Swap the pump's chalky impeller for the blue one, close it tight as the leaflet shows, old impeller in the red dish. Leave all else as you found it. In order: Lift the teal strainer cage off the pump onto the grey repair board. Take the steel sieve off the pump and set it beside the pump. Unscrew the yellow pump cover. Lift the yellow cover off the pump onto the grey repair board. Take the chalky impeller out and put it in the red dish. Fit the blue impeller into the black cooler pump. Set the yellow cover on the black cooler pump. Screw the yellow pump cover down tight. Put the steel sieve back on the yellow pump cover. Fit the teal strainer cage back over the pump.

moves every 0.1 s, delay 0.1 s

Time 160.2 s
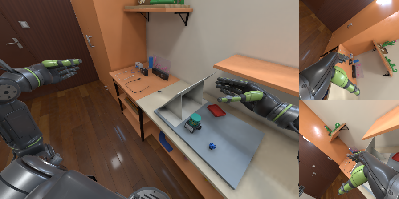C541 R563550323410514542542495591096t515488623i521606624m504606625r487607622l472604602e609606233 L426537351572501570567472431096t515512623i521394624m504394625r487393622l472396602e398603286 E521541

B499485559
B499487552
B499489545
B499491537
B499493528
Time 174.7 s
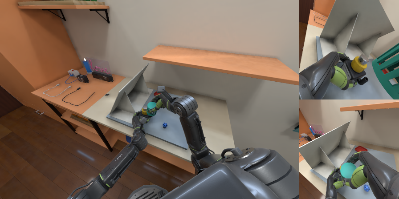C542 R506600345436576512518499598049t514515624i524578625m505580625r490542556l478541551e561626287 L491637359550542576584500445060t515489625i524413625m507414625r490458556l478458551e442622249 E475542

R506551487499498500500
R502553495
R500547498 Lt505454486r500499500
R499537498
R500524499
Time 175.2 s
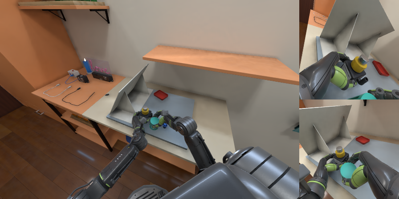C542 R508626340436577509514501599049t514515624i524578625m505580625r490542556l478541551e571629258 L491637360550542576584500445060t515489625i524413625m507414625r490457556l478458551e442622250 E475542

R500514499
R499508499
R499506499
R500503499
hold
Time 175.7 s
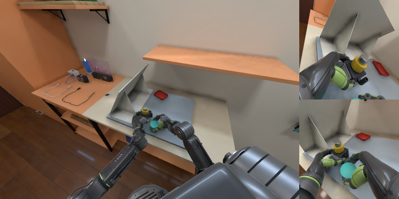C542 R508633341436576509514500599049t515515625i524578625m505580625r490542556l478541551e572629252 L491637360550542576584500445060t515489625i524413625m507414625r490457556l478458551e442622250 E475542

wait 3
Lt506454486i497526496m499525494
hold
hold
R500500498500501500500t501525495i498488498m501487497
R500500498500502500500t499500500i500499500m500499500
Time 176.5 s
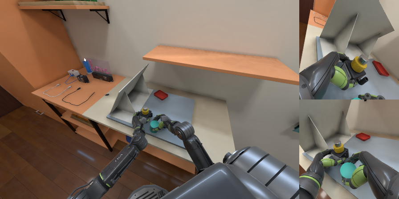C542 R508633341436576509514500599049t515515625i524578625m505580625r490542556l478541551e572629252 L491637360550542576584500445060t515489625i523413625m506414625r490457556l478458551e442622250 E475542

R499500498500503500500t500498500i500502500m500502500
Rt500497500i500504500m499504500
R500500498500502499500t500489499i500510500m500510500r500499502l500500502e500500499
R500498499500503500500t500483499i500517500m500517500r501497503l500499504e505498502
R501492499t500489499i500511500m501510500r500499506l500499503e511497507
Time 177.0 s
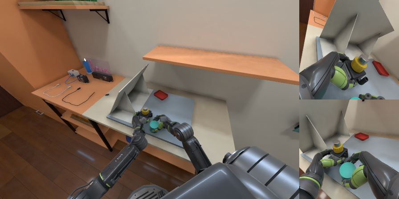C542 R508633340437577512518500598060t515509625i524584625m505585625r490542557l478542552e571629250 L491637360550542576584500445060t515489625i523413625m506414625r490457556l478458551e442622250 E475542

R503485499t500497500i500502500m501501500r500499504l501498504e510497511
R503475502500501500500t500502500r500500503l501499504
R501467508500502500500t500503501r500500502l501499503
R492466520500506499500r500500502
R483470532500510499500t500501500r500500502l500500502
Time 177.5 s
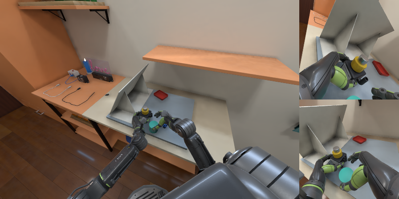C542 R509624342437576514522500598078t515500624i524593625m506593625r490540563l479539558e572629258 L491637360550542576584500445060t515489625i523413625m506414625r490457556l478458551e442622250 E475542

R480474534500511500500r500500502
R482478530500509500500r500500502e469496540
R486483522500507500500e484493533
R491488514501505500500e491494523
R496493506
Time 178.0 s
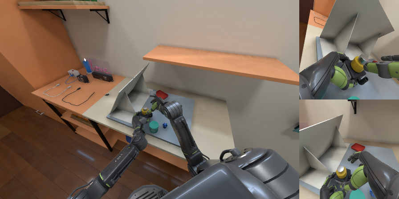C542 R501611359440577524538501593076t515501624i524592625m506593625r490540566l478539560e556628281 L491637359550542576584500445060t516489625i523413625m506414625r490457556l478458551e442622249 E475542

R498497501
R499499499500500500500
hold
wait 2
Rt500499500i499502500m500494499
Rt500495500i496506500m499477491
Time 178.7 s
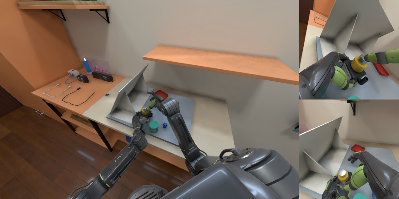C542 R500610361441577525540500592076t515501624i524592625m506592625r490540566l478539560e554628284 L491637359550542576584500445060t516489625i523413625m506414625r490457556l478458551e442622249 E475542

Rt500490500i493510499m499457470
Rt500489499i493510498m500460456
Rt500492499m501478465
Ri498503499
Rm500498493
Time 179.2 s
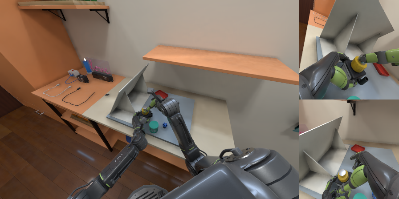C542 R500610361441577525540500592071t515489623i516605624m506544581r490540566l478539560e554628284 L491637359550542576584500445060t516489625i523413625m506414625r490457556l478458551e442622249 E475542

Rm500500495
hold
R498501499t500517502i499482502 Lt504454486i499526497m499525494
R496505500
R493509502t500514501i500485501
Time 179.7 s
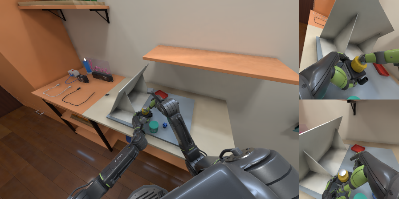C542 R499610361441577525539500592058t515497625i515595625m506544575r490540566l478539560e554628284 L491637359550542576584500445060t515489625i524413625m506414625r490457556l478458551e442622249 E475542

R491512503t500509500i500489500e501500498
R490513503t500510500i500489500e504499499
R491512503t500511500i500489500e507499501
R493509502t500509500i500495500e506499502
R495506501t500499500i500497500e503499501
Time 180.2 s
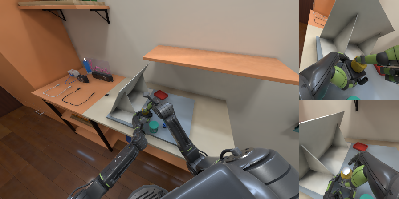C542 R495618363441577525539500592031t515514625i515577626m506544575r490540566l478539560e556628283 L491637359550542576584500445060t515489624i524413625m506414625r490457556l478458551e442622249 E475542

R496503500t500504499i501491499m500500498r500500499l501500498
R498501499t500500499i500497499m501500500r500501500l501500500
Rt500509499i500492499m500500499r500500499l500500499
Rt500502500i500504500m500500501r500500501l500500501
hold
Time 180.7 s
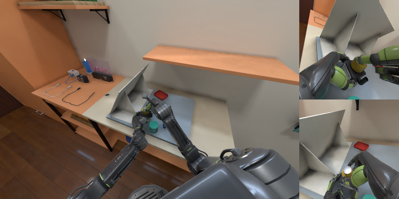C542 R494619364441577525539500592021t515520624i515569625m506543573r490540565l479539559e556628283 L491637359550542576584500445060t515489624i524413625m506414625r490457556l478458551e442622249 E475542

Rt500509500i500491500
Rt500511500i500490500
Rt500511500i500490500
Rt500503499i500498499r500500499l500500499
Rt500509497i501491497m500500497r500500497l500500497
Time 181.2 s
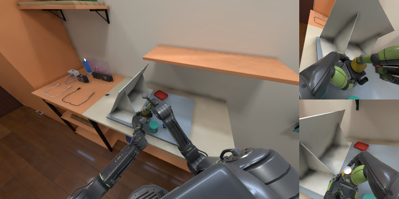C542 R494619364441576525539500592014t515526625i515567626m506543574r490540566l479539560e556628283 L491637359550542576584500445060t515489624i524413625m506414625r490457556l478458551e442622249 E475542

Rt501515495i502484495
R501494499t501516495m500500497r500500497l501500497
R504486500t501517495i502484495m500500497r500500497l501501498
R515483503500496500500m500500497r500500497l501501498
R531487507500488500500m500500497r500500497l500500498
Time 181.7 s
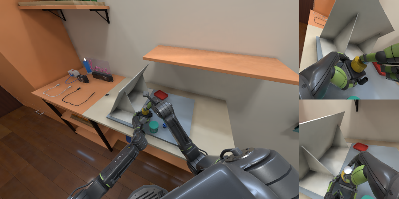C542 R495616364441576525539500592013t515527624i515566625m506544570r490540562l479540556e556627284 L491637359550542576584500445060t515489624i524413625m506414625r490457556l478458551e442622249 E475542

R541500510500483500500m500500497r500500497l500500498
R542517511500483500500
R532533508500488500500m500500497r500501498l500501498
R516544503
R503545499
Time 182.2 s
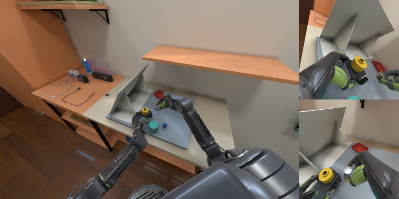C542 R514625369437577509515500599013t515527624i515566625m506544565r490540558l479541553e576623283 L491637359550542576584500445060t515489624i524413625m506414625r490457556l478458551e442622249 E475542

R499537498m500501498r499501499l500501498
R499525498
R499515498
R500508498r500501499
R500505499
